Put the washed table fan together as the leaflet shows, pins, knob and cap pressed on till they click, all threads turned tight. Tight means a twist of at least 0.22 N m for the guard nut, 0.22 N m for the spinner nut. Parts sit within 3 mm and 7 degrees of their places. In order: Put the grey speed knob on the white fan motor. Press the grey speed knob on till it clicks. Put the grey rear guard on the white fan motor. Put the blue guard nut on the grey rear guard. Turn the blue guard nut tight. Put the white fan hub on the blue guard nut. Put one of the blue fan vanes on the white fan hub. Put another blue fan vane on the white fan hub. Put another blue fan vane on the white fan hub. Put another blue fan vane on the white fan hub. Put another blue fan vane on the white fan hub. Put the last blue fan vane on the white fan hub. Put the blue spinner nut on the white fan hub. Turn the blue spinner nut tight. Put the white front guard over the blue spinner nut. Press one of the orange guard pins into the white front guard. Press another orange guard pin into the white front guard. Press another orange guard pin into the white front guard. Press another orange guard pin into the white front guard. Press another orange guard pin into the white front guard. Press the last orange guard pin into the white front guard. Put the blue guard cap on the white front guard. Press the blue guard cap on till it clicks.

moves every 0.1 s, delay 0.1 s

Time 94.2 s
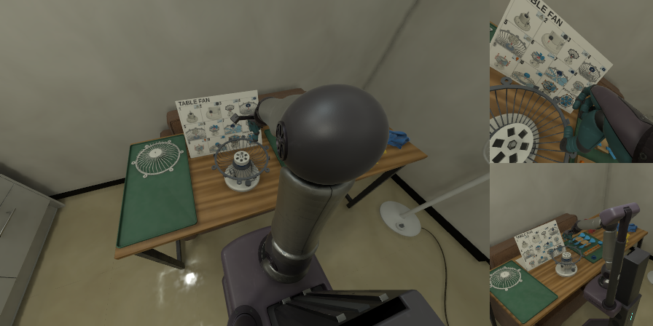C552 R510623388499600503479497598019t516522606i517569608m506543574r490540566l479539560e521529282

R557515526502498500500t500499500i500499499
R557517525i500497499m500500498r500500498l500500499
R556519525t500499500i500497500m500501500r500501500l500501500
R556522524502499500500t500503500l500501500
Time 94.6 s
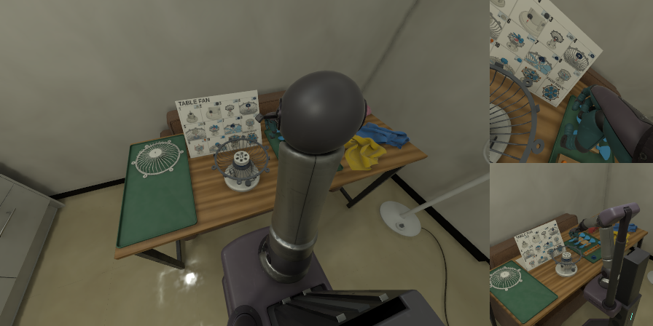C552 R530629397499600504477495597016t517524606i517567607m506543573r490540565l479539559e523531294

R554524524t501504500r500500501l500500501e519517543
R553527523502499501500t500501500i500499500e522519543
R551529523t500502499i500496499m500500499r500500499l500500499
R550533522502499500500t500500499i500499500m500500501r500500499l500500499
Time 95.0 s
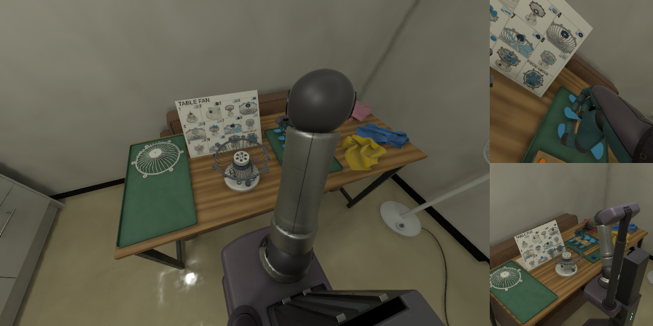C552 R549638406498600506476494597012t517527606i518565608m506544574r490540566l479539560e529536309

R547537520t500503499i500497499m500500499r500500499
R543541518501499500500t501501501i500501501m500500501r500500501l500500501
R537543516501499500500i500501500
R528540512t500500501
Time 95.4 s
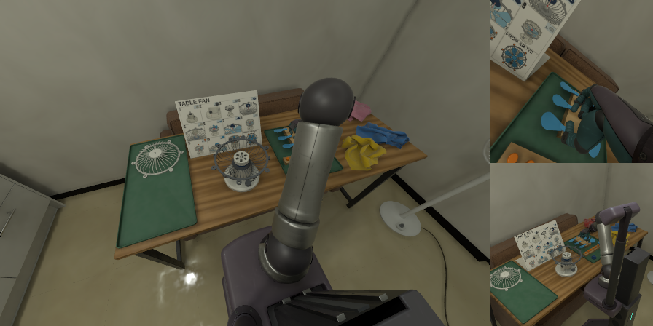C552 R565651413498600507475493597009t518529606i518564608m506543573r490540566l478539559e540546323

R520533508
R510521504
hold
hold
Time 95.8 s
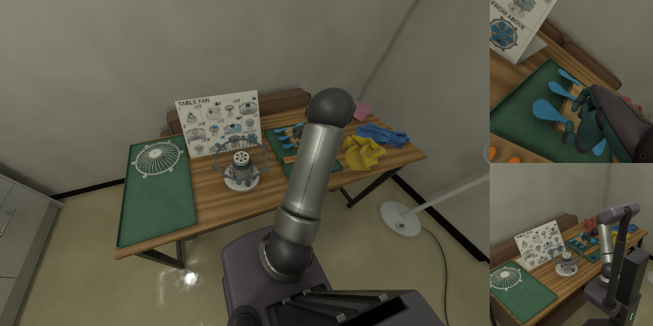C552 R572663416498600507475493596009t517529607i518564608m506543574r490540566l478539560e548555331

hold
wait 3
R498498498
hold
hold
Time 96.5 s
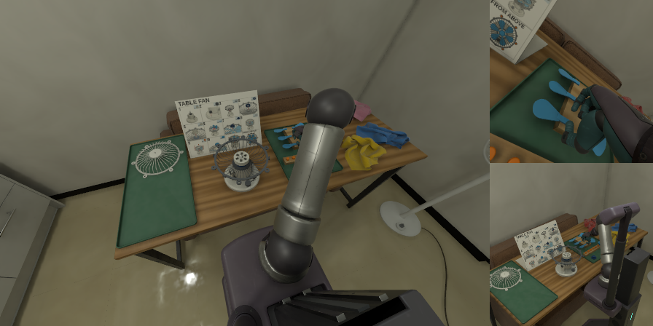C552 R572663416498600507475492596009t517529607i518564608m506543574r490540566l478539560e548555331

hold
hold
R500509500
R501517500500499500500
R501521500e506513509
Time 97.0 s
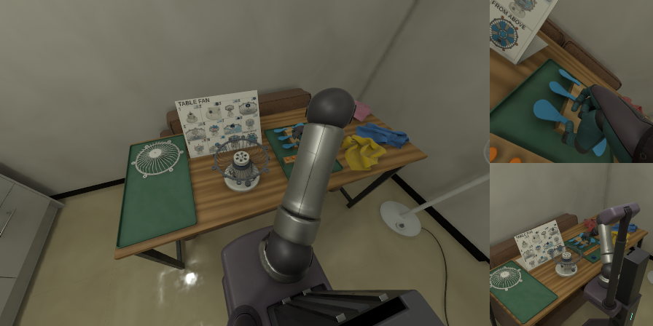C552 R571664416498600507474492596009t517529607i518565608m506543574r490540566l478539560e549556332

R501517499e505511508
R500511499
hold
hold
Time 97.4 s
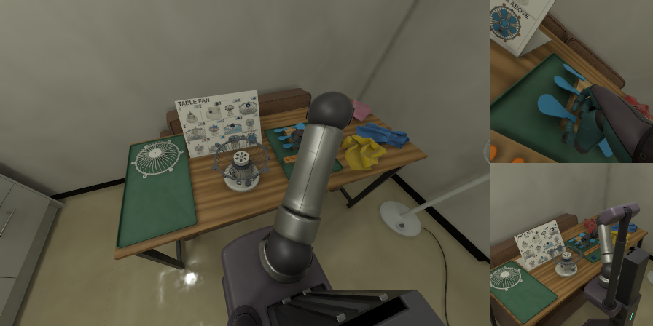C552 R572669417498600507474492596009t517530606i518565608m506543574r490540566l478539560e550558334

hold
Rt500504501i500495500
hold
hold
Rt500502501i500495500
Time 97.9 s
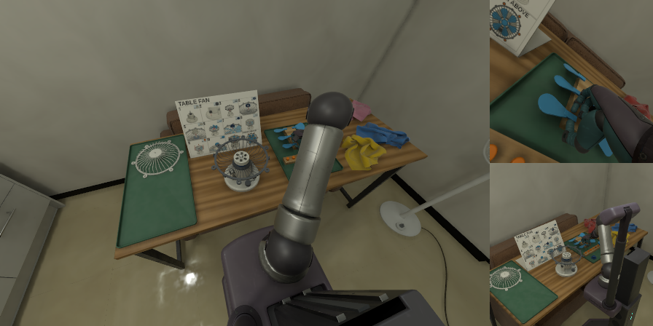C552 R572669417498600507474492596005t517532606i518561608m506543574r490540566l478539560e550558334

Rt500502501i500495500
hold
Rt500499500i500499499r500500499l501500499
Rt501502498i501496497m500500498r500500497l501500498
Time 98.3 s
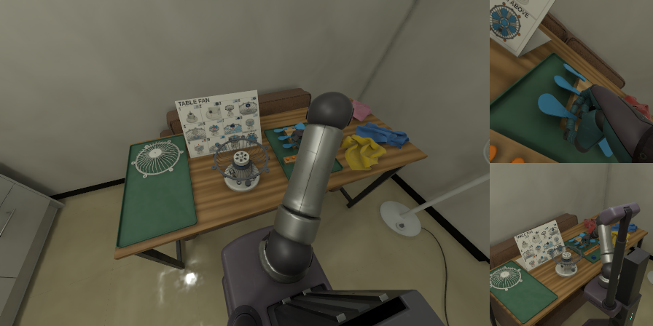C552 R572669417498600507474492596001t517534606i518558608m506543574r490540566l478539560e550558334

Rt501505497i501494496m500500497l501500497
Rm500500497r500500497
Rt501507498i501492497m500500497r500500497l500500497
Rm500500497r500500497
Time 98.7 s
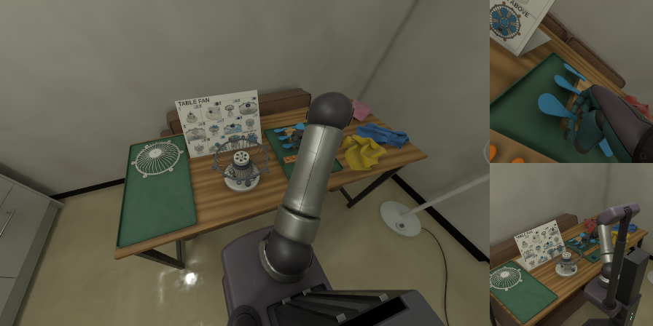C552 R572670417498600507474492596001t517535605i518558607m506543571r490540564l479539557e550559334

R500499499m500500497r500500497l500500498
R500492499m500500497r500500497l500501498
R499482498
R497467497t501507496m500500497r500501497l500501498
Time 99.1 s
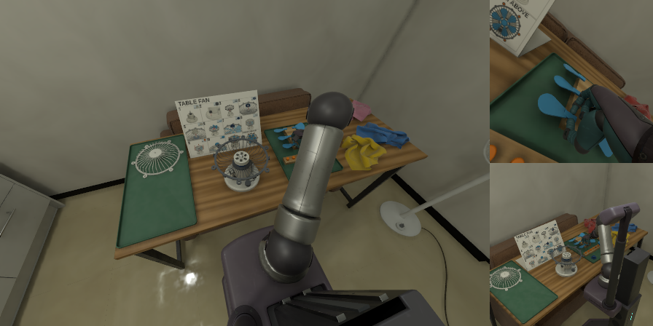C552 R572669417498600507474492596001t517534606i518557608m506543568r491540560l479540554e550558333

R493456494500500501500
R484450489498499501500m500500497l500501498
R475450483496498502500m500501498r499501499
R466453477494497502500
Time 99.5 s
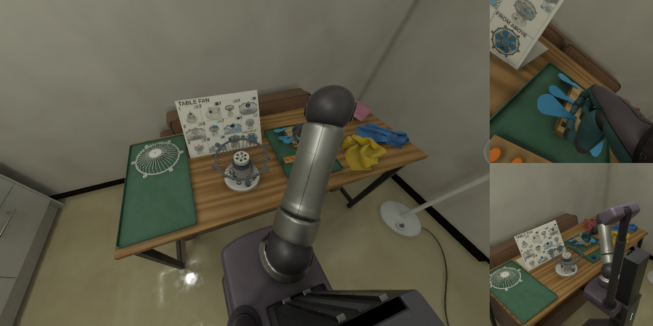C552 R569656415497600507474493596001t518534606i518557608m506543565r491541557l478541552e545551328

R461458473493497502500
R457463471492496502500m500501499r500501499
R455467470492496502500e471479470
R454471470492496502500
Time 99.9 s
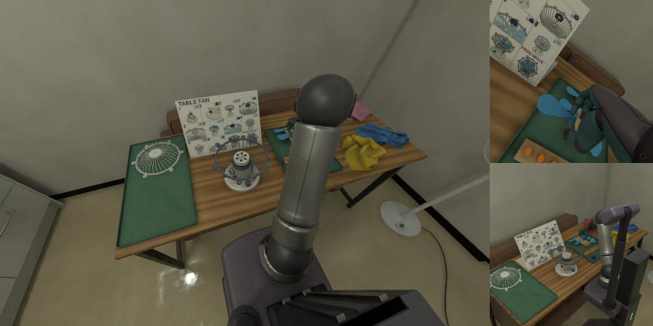C552 R556641406495600499470499595002t518534606i518557608m506545563r490542557l478542551e535541317

R452474469492496502500
R451477468491496503500
R451478467491496503500
R450481467491495503500
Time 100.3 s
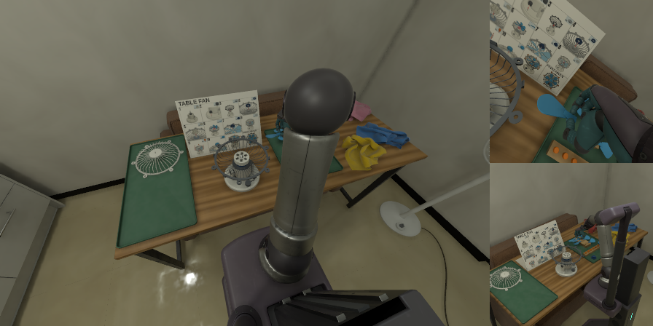C552 R540631395493599490466507594002t518534606i518557608m506545562r490542556l478542551e527535305

R450483467491495502500
R449486467491495502500
R449488466491496502500
R448491466491496502500
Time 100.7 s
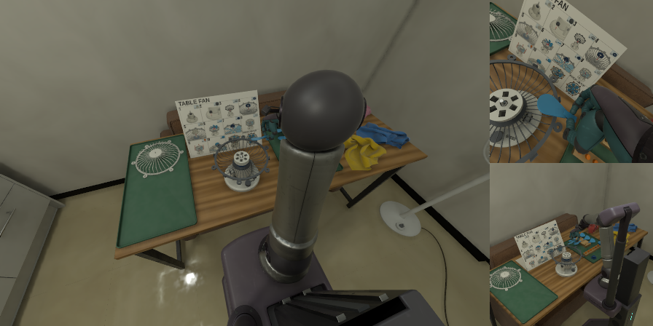C552 R522625384491597478460516590002t518534606i518557608m506545562r490542556l478542551e523531295

R448495465491496502500
R449500466492496502500
R452505468493497502500
R460511473495498501500
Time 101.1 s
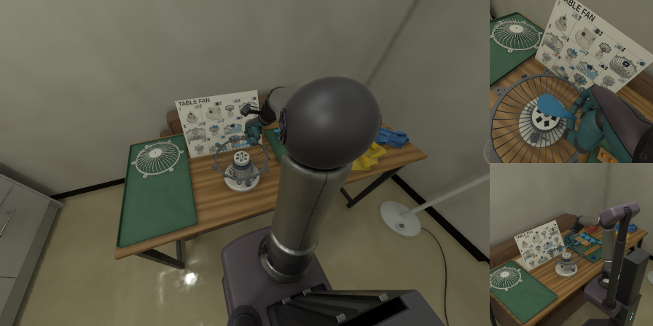C552 R503623371490594468455525586002t518534606i518557608m506545562r490542556l478542551e522529287

R471514480496498501500
R484511488
R493505494
R499501498500500500500
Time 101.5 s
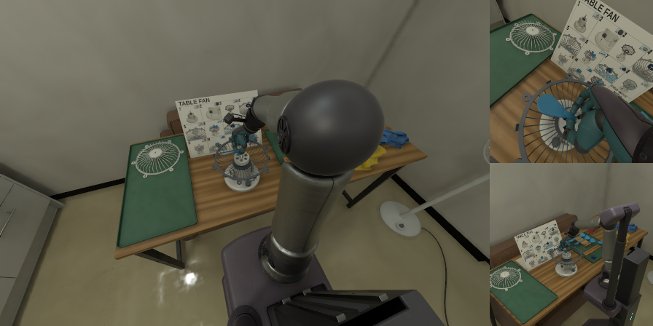C552 R491627364490592463453529583002t518534606i518557608m506545562r490542556l478542551e522529285

hold
hold
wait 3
R502500499
hold
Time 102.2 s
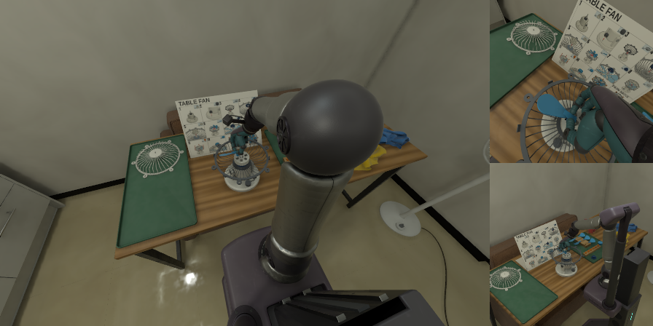C552 R491627363490592463453529583002t518534606i518557608m506545562r490542556l478542551e522529285

hold
hold
R500504501501501505500
R499508502502503509500
R500511502502503509500
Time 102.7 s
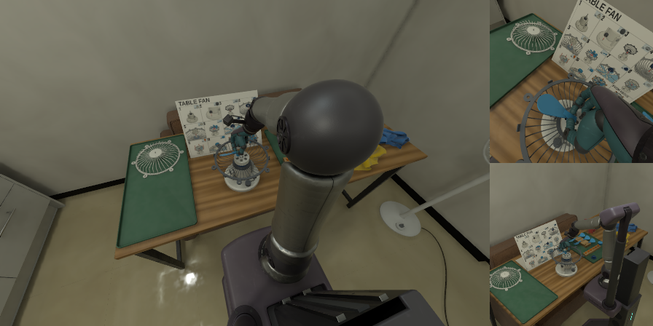C552 R491628363489592463453528584002t518534606i518557608m506545562r490542556l478542551e522529285

R500511501
R501509500
R501507499
R501505499
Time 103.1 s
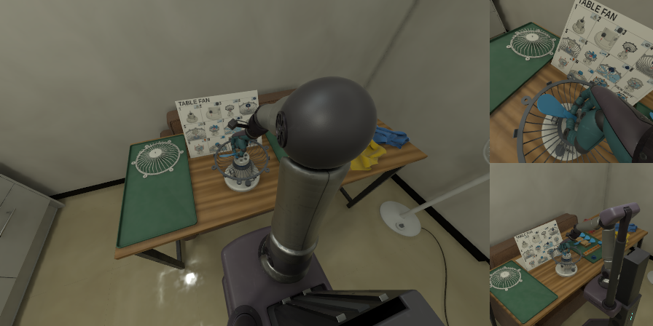C552 R490632364481592465453523585002t518534606i518557608m506545562r490542556l478542551e522529287

R501504500
R502502501
R502501502
R502500503501500500500
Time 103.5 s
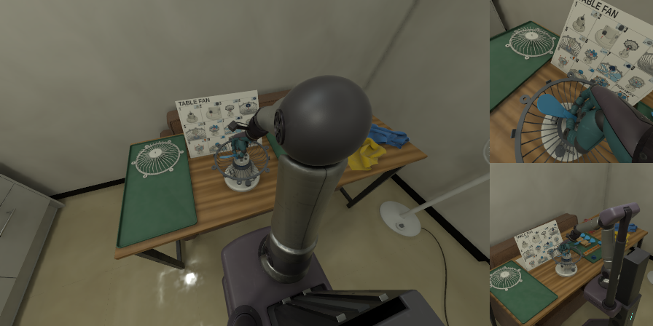C552 R491634364481592465453523585002t518534606i518557608m506545562r490542556l478542551e521530289

R502500502503500499500
R501501499507500497500
R500502496513500496500
R499503494518500494500
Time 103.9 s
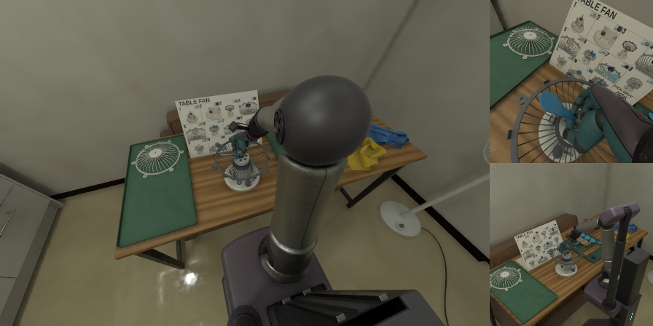C552 R491634365482593468454521586002t519534606i518557608m506545562r490542556l478542551e521529288

R499505493521500493500
R498507493519500493500
R498508494516500494500
R500506496510500497500
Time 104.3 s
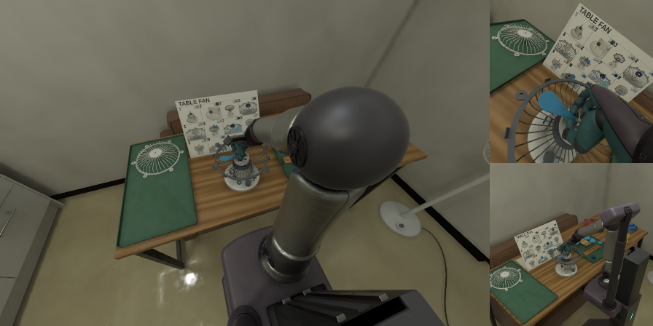C552 R491635364489599489455505589002t519534606i518557608m506545562r490542556l478542551e524528279

hold
R501500499502500500500
hold
hold
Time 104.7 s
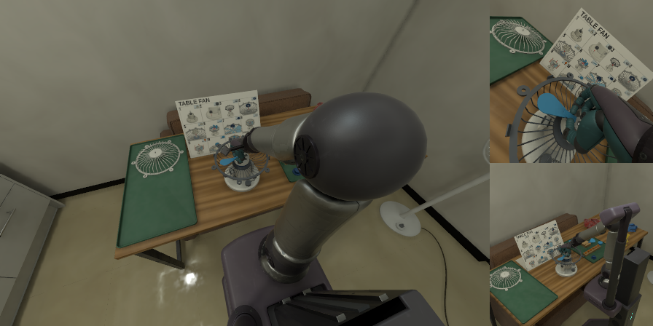C552 R491637364492600498455498589002t518534606i518557608m506545562r490542556l478542551e525528277

Rt499506497i501495497
Rt500502499i501498499
Rt500499500i500501500
Rt501496501i500503500
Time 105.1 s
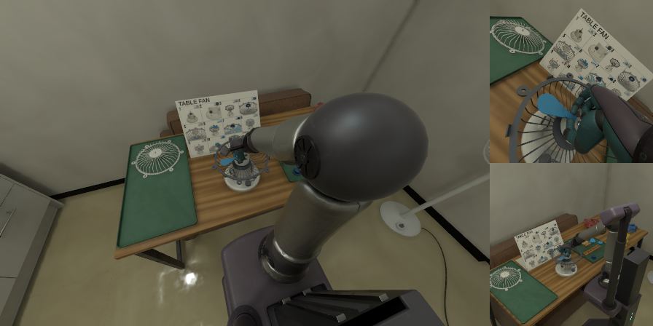C552 R490637364492600499455498589002t518534606i518557608m506545562r490542556l478542551e525528277

Rt500494501i499505500
Rt500494500i499507499m500499505r500500503l500499501
Rt499498500m500498507r500499504l501498506
Rm500499508r500500505l500499504
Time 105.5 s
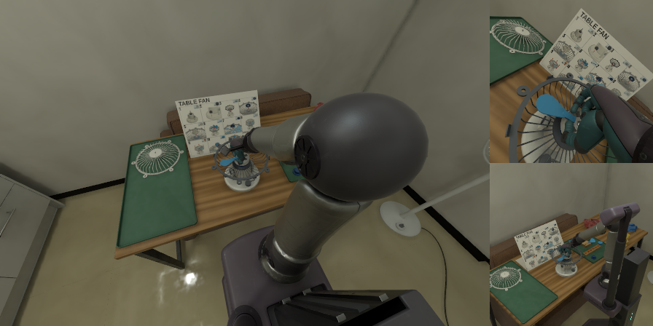C552 R490637364492600499455498589010t518529607i518562608m506545563r490542557l478541552e525528277

R501498499m500500506r500500504l500499503
R502487500t500501500i500500501m500500505r500500503l500500502
R506475503500500499500
R520471511501501497500i500499500r500500502
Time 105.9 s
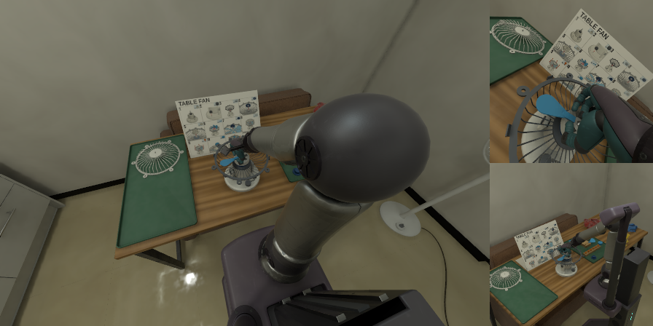C552 R491636364492600499455498589011t517529607i518565608m506544572r490542562l478540556e525528276

R536476520502502495500r500500502l500500502
R549488528502503494500
R553498531502504494500r500499501
R555506532502504494500r500499501l501500501
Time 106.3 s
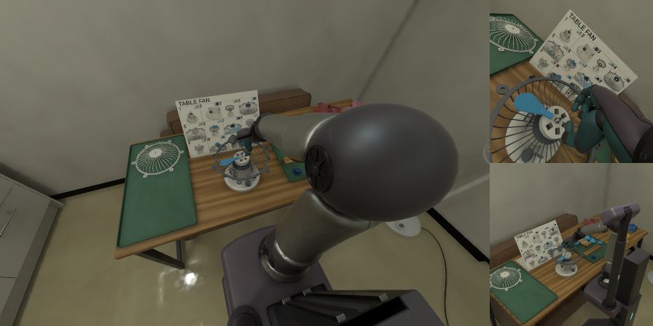C552 R501627370497600501456498590010t518529607i518565608m506543574r490542565l478540559e527528273

R555509532502504494500
R555512531501504495500r500499501
R554514531501504496500
R554517531501504497500e499509543
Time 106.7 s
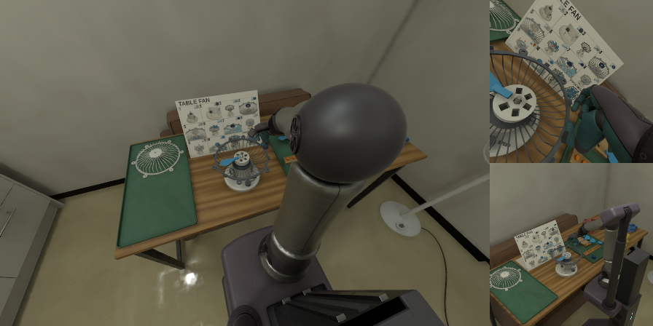C552 R520630381504600502460499592010t518529607i518565608m506543574r490541566l479540559e525529284

R553518531501503498500
R553519530501503499500
R553519530501503500500
R554521530501504501500
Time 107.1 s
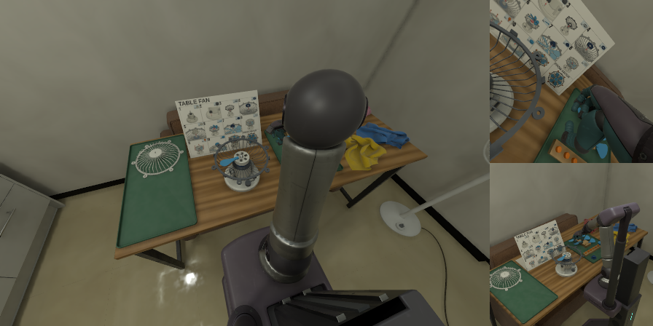C552 R539636392507600502464500593010t518529607i518565608m506543574r490540566l479540560e525532299

R553522530501504502500
R553523529502504503500
R552523528502503503500
R551525528503503503500
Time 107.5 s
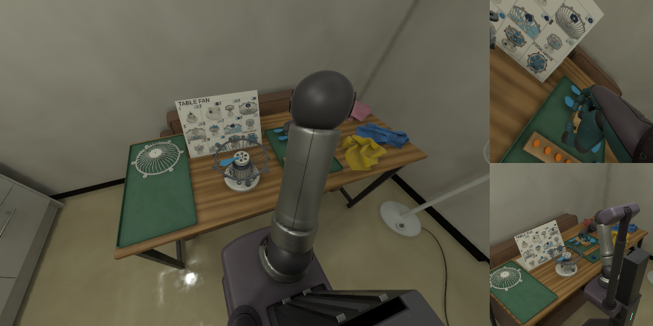C552 R557644403505600503469499595010t518529607i518565608m506543574r490540566l479540560e533540315

R551526528503503504500e532533536
R549529528503503504500
R546529526503503504500
R538527521
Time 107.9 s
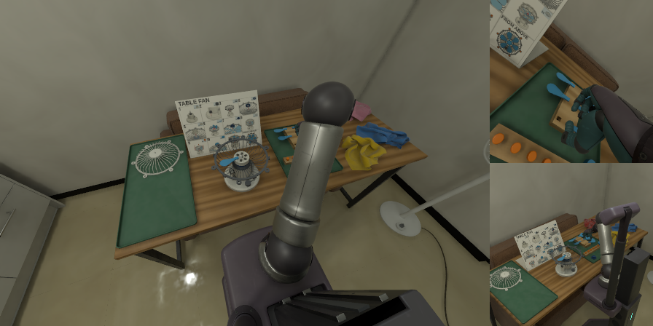C552 R575653414500600505472495596010t518529607i518565608m506543574r490540566l479540560e544551328

R529523515
R516514508
R507506503
R502500500501500500500
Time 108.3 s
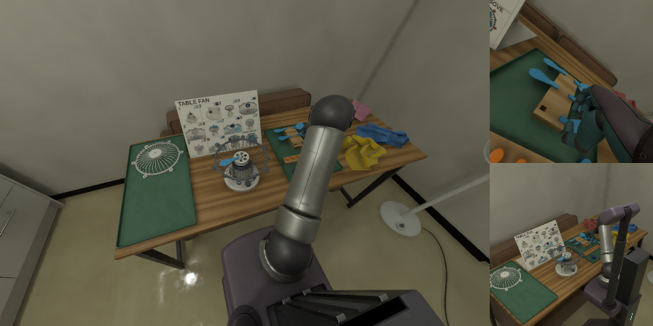C552 R586662420498600507474493596010t518529607i518565608m506543574r490540566l479540560e553561335

hold
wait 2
R499499499
R498499499
R497499499
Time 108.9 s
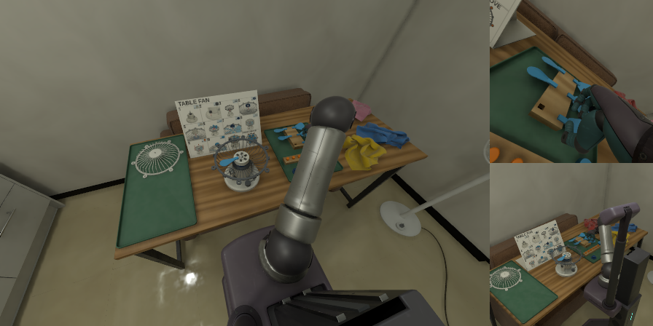C552 R587663420498600508474492596010t518529607i518565608m506543574r490540566l479540560e554562335

hold
hold
hold
R499507499500501500500
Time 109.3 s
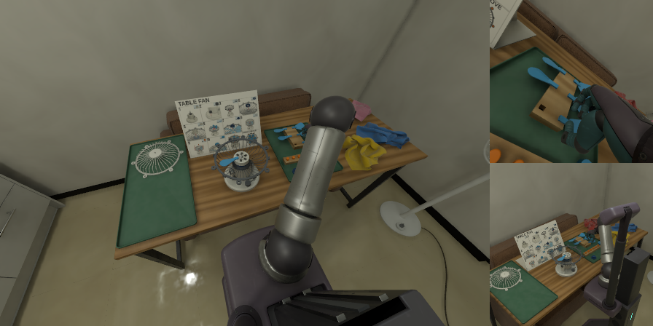C552 R586663420498600508474492596010t518529607i518565608m506543574r490540566l479540560e553562335

R500516499500502500500
R500520499
R500518499
R500510499
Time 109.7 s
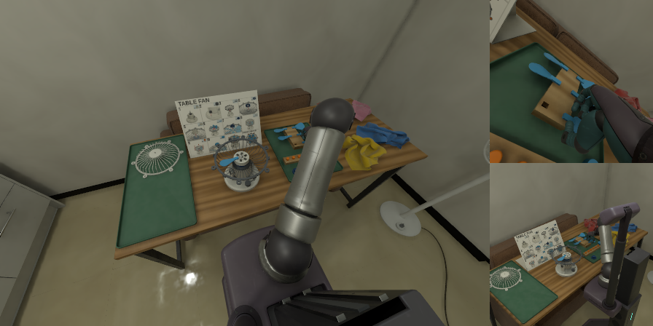C552 R586668421498600507475492597010t518529607i518565608m506543574r490540566l479540560e554564336

hold
hold
Rt500504500i501495500
hold
Ri501495500
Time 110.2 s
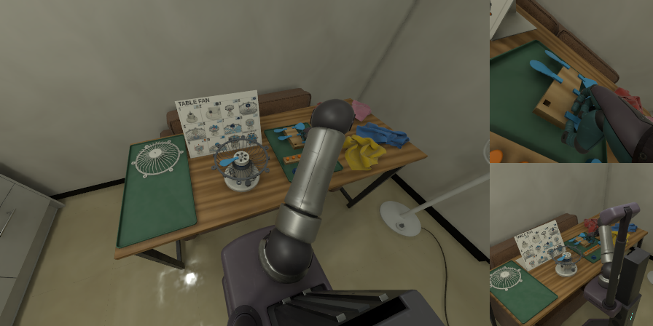C552 R586669421498600508475492597009t518530606i518564608m506543574r490540566l479540560e555565337

R499501499t500502501i500495500
Rt500502501i500495500
Ri500495500
Rt500499500i500498499
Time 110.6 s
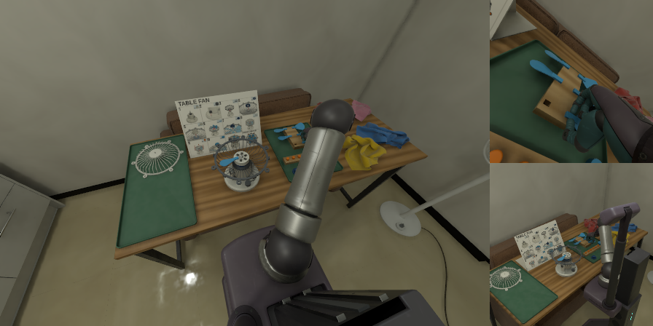C552 R586669421498600508475492597002t518534606i518558608m506543574r490540566l479540560e555565337

Rt501502498i501496497m500500498r500500498l500500498
Rt501506497i501494496m500500497r500500497
Rt501506497m500500497l501500497
Rt501507497i502492496m500500497r500500497
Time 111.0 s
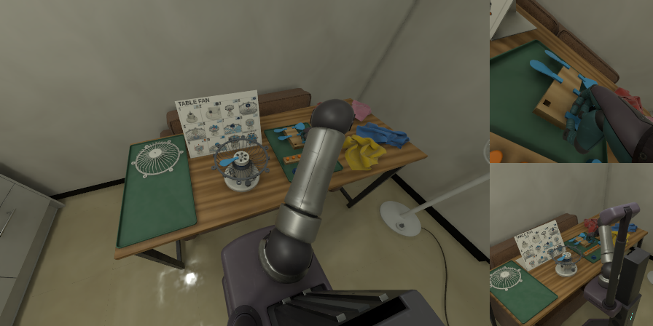C552 R586669421498600508475492597001t518534605i518557608m506543572r490540564l479540558e555565337

Rm500500497r500500497l501500498
R499499498m500500497r500500497l500500498
R499492498m500500497r500500497l500500498
R499483498
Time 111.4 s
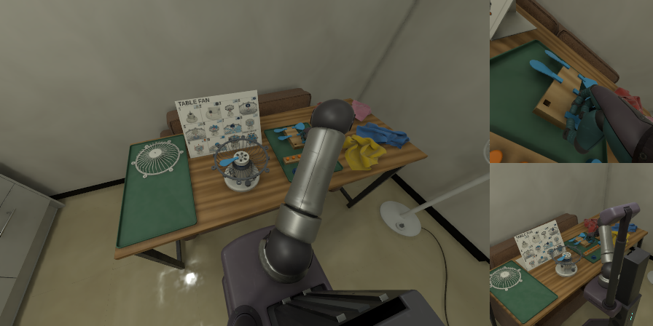C552 R586669421498600508475492597001t518534606i520557608m506543568r490540561l479540555e555565337

R496469497m500500497r500501497l500501498
R491459494499500499500e480477488
R479455487498499498500e471470483
R468456481497498496500i500492496m500501498r499501498l500501498
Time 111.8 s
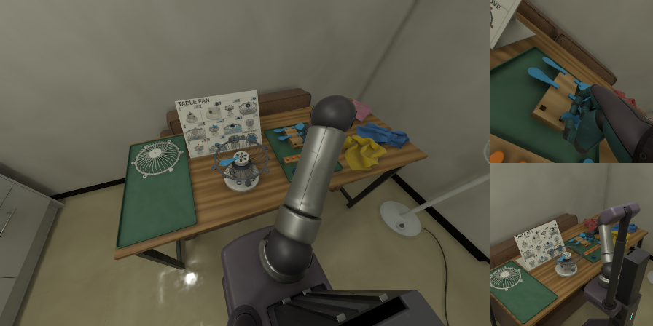C552 R584659419498600507475493597001t518534606i520557608m506543565r491541558l479541553e549557332

R459460475496497495500
R455463473495497494500
R452467472495496494500m500501499r500502499
R451469471495496494500
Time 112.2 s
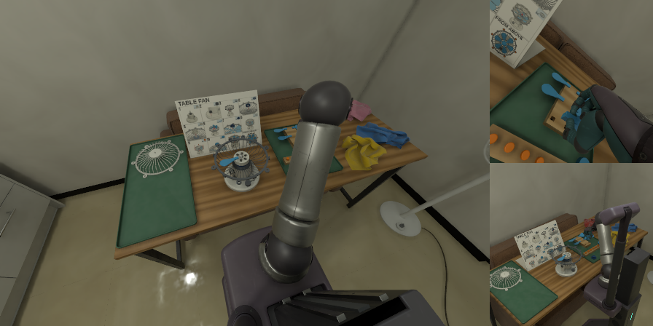C552 R573646412503600503472498596001t518534606i518557608m506544563r490541556l478542551e539547325

R451472470494496494500
R450473470494496493500
R450476470494496493500
R449477469495496493500
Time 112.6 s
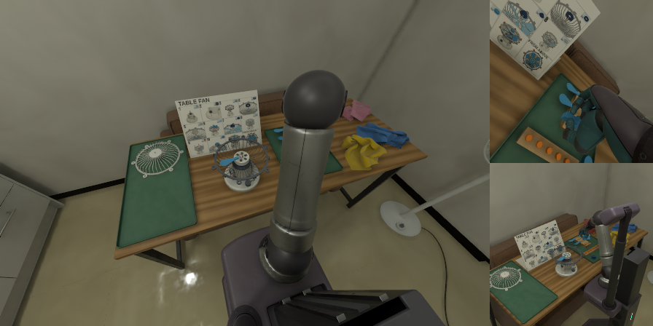C552 R556636402511599497468506595002t518534606i518557608m506545563r490543556l478542551e527538311

R449479469495497493500
R448480468495496493500
R448482469495496493500e484490460
R448484468495496493500
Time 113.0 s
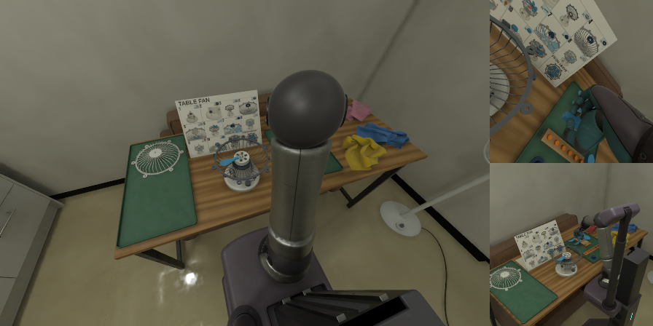C552 R538629391520598492465515592002t518534606i518557608m506545563r490543556l478542551e519532296

R447487468495497493500
R446490468495497493500
R447496468496497493500
R449501469497497494500
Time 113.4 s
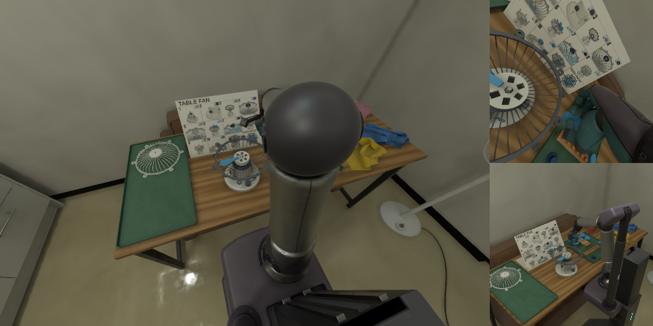C552 R519624380529595488462523590002t518534606i518557608m506545563r490543556l478542551e517529284

R458508474497498496500
R469511480498499498500
R483510488499499499500
hold
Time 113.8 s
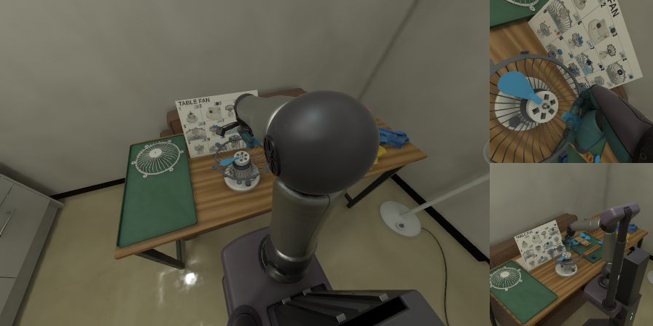C552 R504626371535593486461528588002t518534606i518557608m506545563r490543556l478542551e517529279

hold
hold
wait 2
R502500500
R503500500
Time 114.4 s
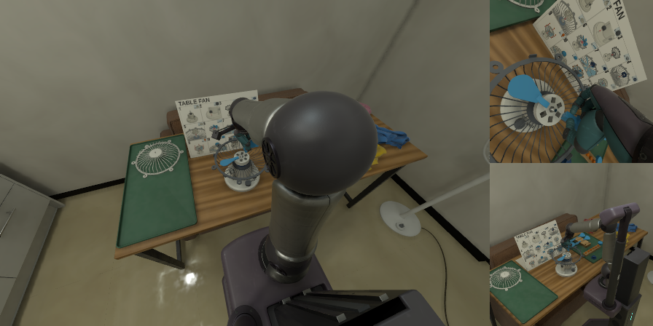C552 R502627370535592486461528588002t518534606i518557608m506545563r490543556l478542551e517529279

hold
hold
hold
R501504499500502500500
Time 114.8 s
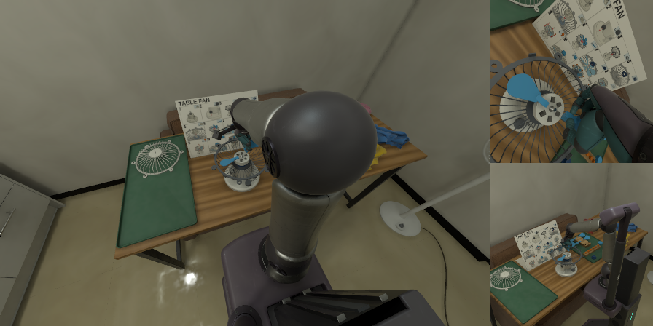C552 R502627370535592486461528588002t518534606i518557608m506545563r490543556l478542551e517529279

R501508499499503501500
R501511499
R501510499500501501500
R501509499
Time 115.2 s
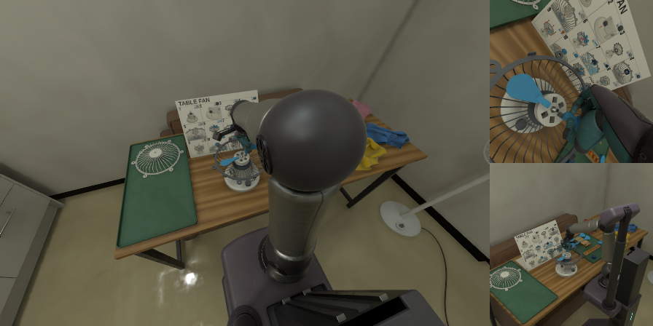C552 R502630370534593484463529588002t518534606i518557608m506545563r490543556l478542551e516529280

R501507499
R500505500
R500504500
R499502500
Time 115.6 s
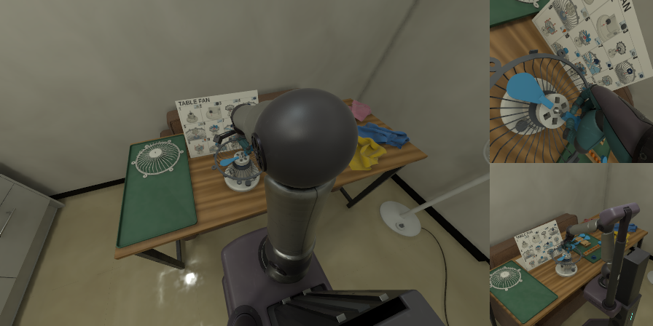C552 R502632370534593484463529588002t518534606i518557608m506545563r490543556l478542551e514529281

R498501500
R497501500500500501500
R498501499501500503500
R501502499503500508500
